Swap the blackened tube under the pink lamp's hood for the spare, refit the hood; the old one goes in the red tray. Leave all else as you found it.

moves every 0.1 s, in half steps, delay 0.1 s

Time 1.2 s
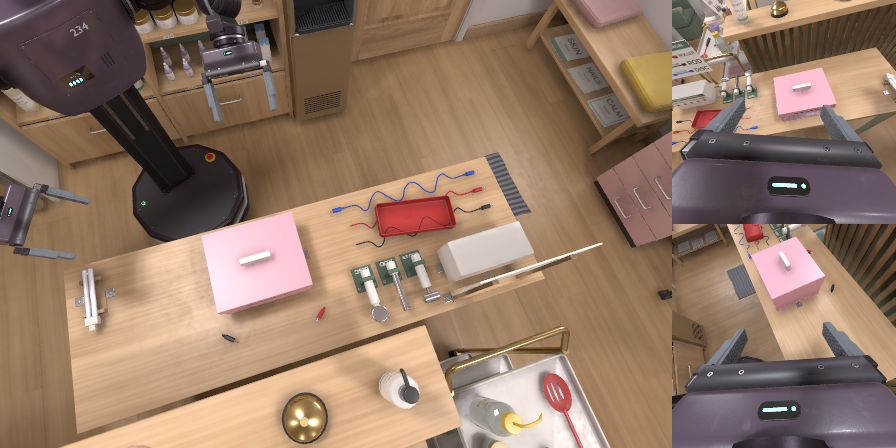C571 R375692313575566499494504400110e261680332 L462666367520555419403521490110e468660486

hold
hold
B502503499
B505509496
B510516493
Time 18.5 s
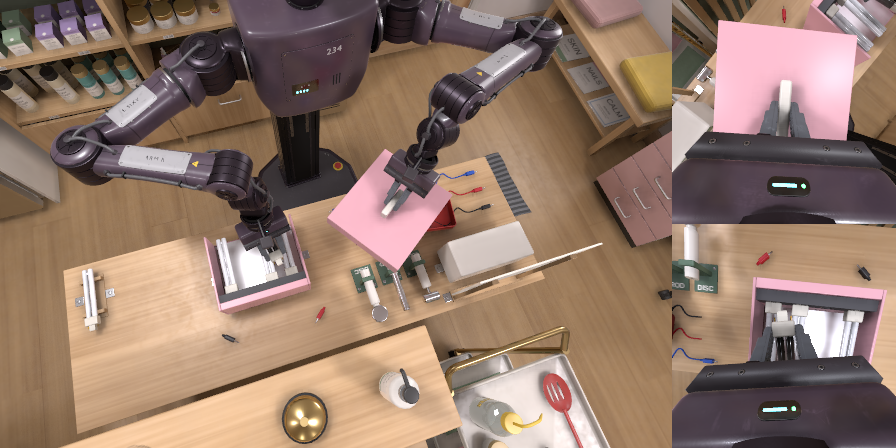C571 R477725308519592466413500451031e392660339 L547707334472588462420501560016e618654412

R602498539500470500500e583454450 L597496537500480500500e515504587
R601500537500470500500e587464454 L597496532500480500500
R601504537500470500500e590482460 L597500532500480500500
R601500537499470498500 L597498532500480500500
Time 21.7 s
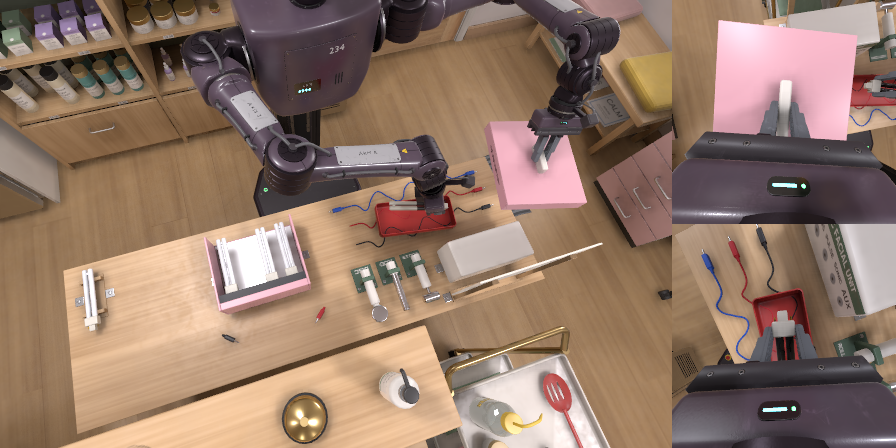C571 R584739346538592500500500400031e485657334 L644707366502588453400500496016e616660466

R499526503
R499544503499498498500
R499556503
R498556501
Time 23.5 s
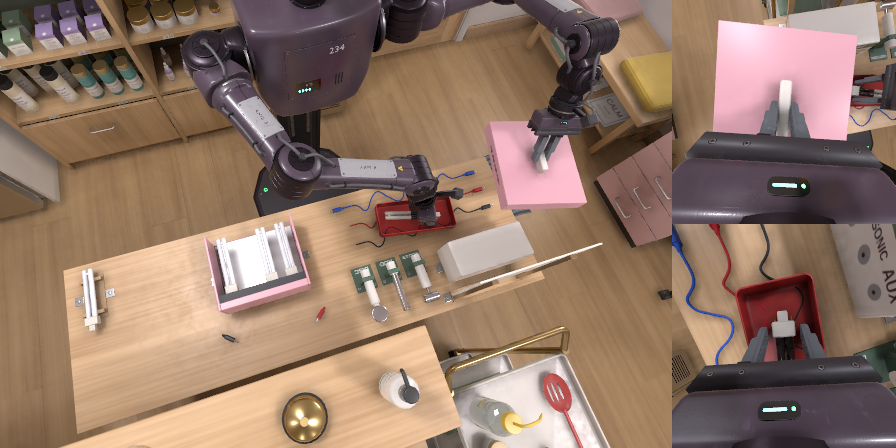C571 R585757346539592500501500400046e487667336 L644707366502588453400500496016e616660466

R498462501
R494432500
R487410501
R474402495
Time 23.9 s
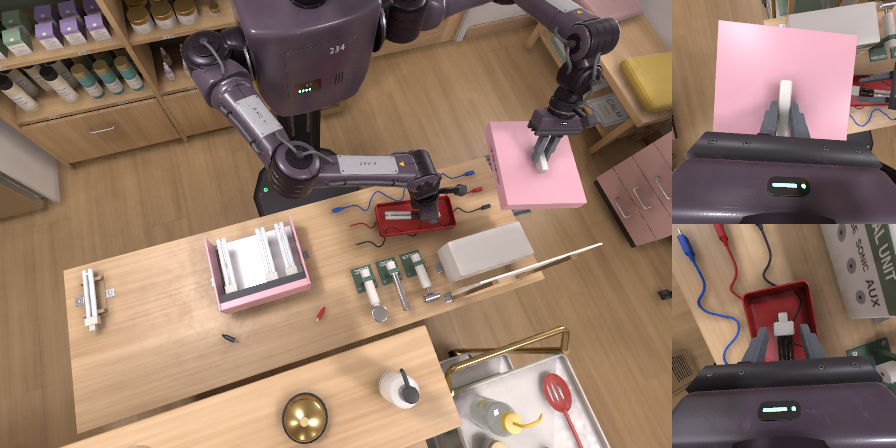C571 R584750346539592500501500400046e486663335 L644707366502588453400500496016e616660466

R452412487
R429432479500506500500
R412460475500516500500
R402482470501522502500
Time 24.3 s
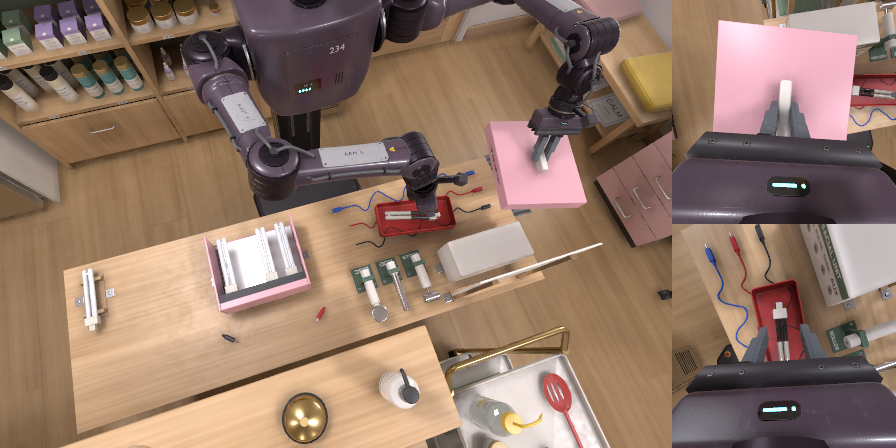C571 R575731343539592499499499400046e476653329 L644707366502588453400500496016e616660466

R398494470503520501500
R395500469500518500500
R395502469500518500500
R395500469501516502500 L489496500
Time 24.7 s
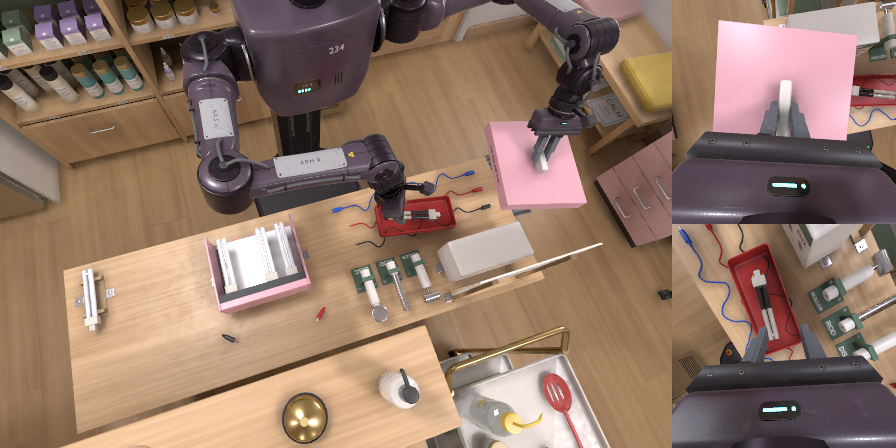C571 R553729336539592493484500401046e456653322 L644707366502588453400500496016e616660466

R395500469501516502500e409496498 L469496493500506500500
R395500469500516500500e403498504 L447496485500512500500
R395500469500516500500e401500511 L426494478500514500500
R393500469501516502500 L412496475498516501500
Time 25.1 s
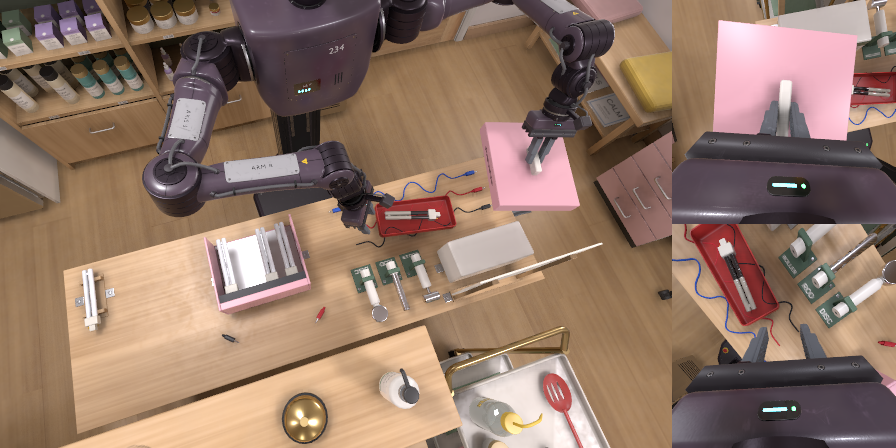C571 R531729329538592489472500404046e433652321 L638707364500588453400500501016e616660465

R395500469501516502500 L410496474498518501500
R395500469500516500500 L412496473500518500500
R395500469500518500500 L412498473500518500500
R395500469500518500500 L412498473500518500500
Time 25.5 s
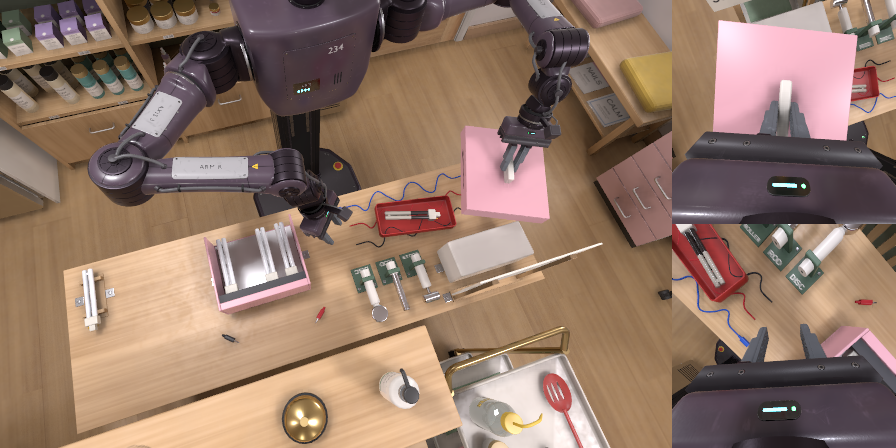C571 R508729322536592484460500408046e410654327 L619707358494588453401500513016e617659462

R395500469500516500500 L412496473500518500500
R395500469501516502500 L412496473500518500500
R395500469501516502500 L412496475500518500500
R395500469500516500500 L412496475498518501500
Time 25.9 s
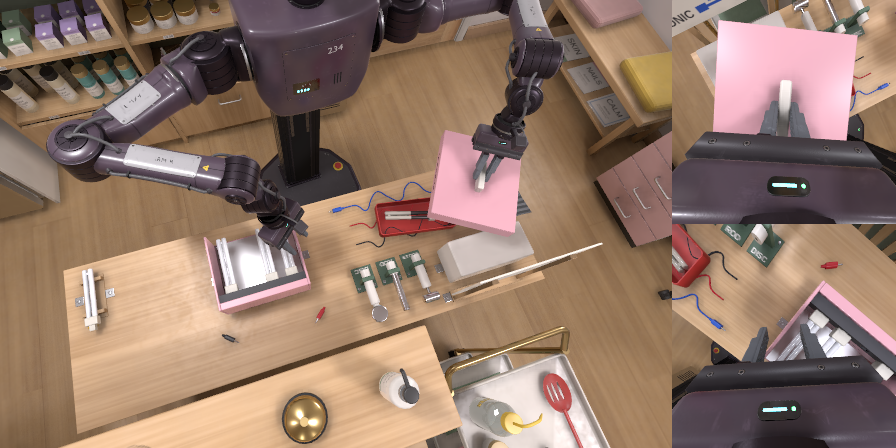C571 R485729315533592480448500414046e390657341 L600707351488589455404500526016e620659454

R396500471500516500500 L412496475498518501500
R396498471500518500500 L412498475500518500500e507488437
R395498469500518500500 L412498475500518500500e503480432
R397500468501516502500 L414496474500518500500e501488426
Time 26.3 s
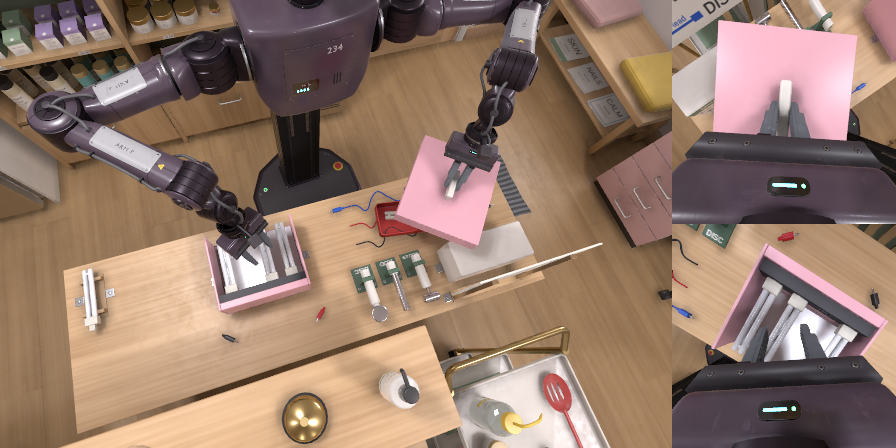C571 R462729308531592476438501422046e376659359 L581707345482588457408500539016e622658442

R397500468501516502500 L414496474500518500500e500494425
R398500470500518500500 L414498474498518501500e490490422
R396500471500518500500e486512546 L414496474498518501500
R396502471498518501500e491514538 L415496476500518500500
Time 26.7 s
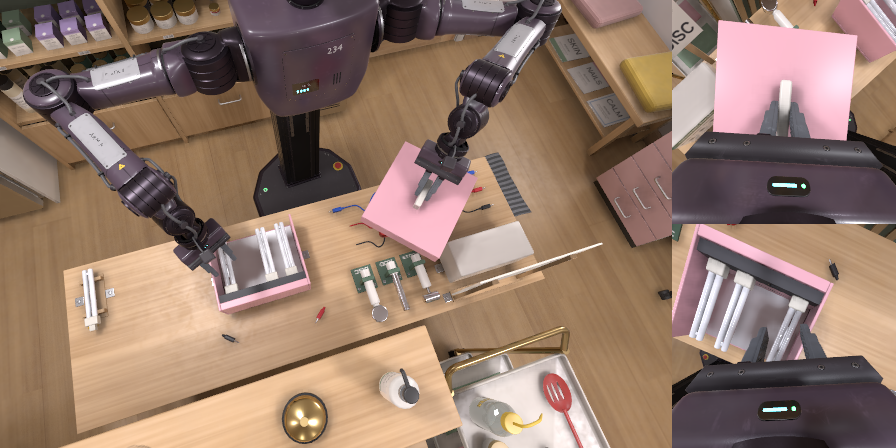C571 R440729300527592473428501430046e370662373 L562707339476588460414500552016e621655425

R398504470498518501500 L415496476500516500500
R398506472501516502500 L425498478498516501500
R398510472501516502500 L442498484498512501500
R398510472500516500500 L461496490498508501500
